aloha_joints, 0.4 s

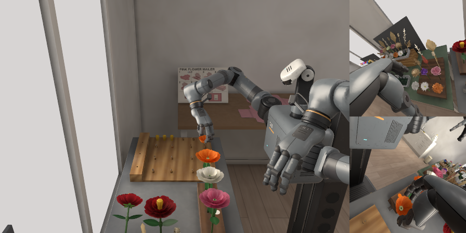R joints 90 86 -66 123 142 -73 -55, 414 -123 251, 0 -1 -100, -35 94 0, 50, tips 17 13 123, 26 78 125, 6 79 125, -13 40 65. L joints 106 135 -58 103 -84 107 -155, 299 478 472, 1 0 -100, -82 -58 -1, 96, tips 17 13 122, 29 -106 123, 6 -107 125, -18 -107 121. Torso joints 583. Base. Camera 594 1067 910, -3 -91 -42, -100 4 -1
[1.855, 2.364, -1.005, 1.803, -1.474, 1.866, -2.702, 1.00, 0.017, 0.013, 0.122, 0.029, -0.106, 0.123, 0.006, -0.107, 0.125, -0.018, -0.107, 0.121, 1.570, 1.507, -1.159, 2.151, 2.487, -1.271, -0.963, 0.52, 0.017, 0.013, 0.123, 0.026, 0.078, 0.125, 0.006, 0.079, 0.125, -0.013, 0.040, 0.065, 0.583, 0.000, 0.000, 0.000]

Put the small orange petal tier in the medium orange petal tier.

[1.855, 2.366, -1.008, 1.805, -1.473, 1.863, -2.702, 1.00, 0.017, 0.013, 0.122, 0.029, -0.106, 0.123, 0.006, -0.107, 0.125, -0.018, -0.107, 0.121, 1.708, 1.242, -1.164, 1.991, 2.453, -1.258, -0.792, 0.48, 0.017, 0.015, 0.123, 0.026, 0.077, 0.125, 0.006, 0.079, 0.124, -0.013, 0.040, 0.065, 0.584, 0.000, 0.000, 0.000]
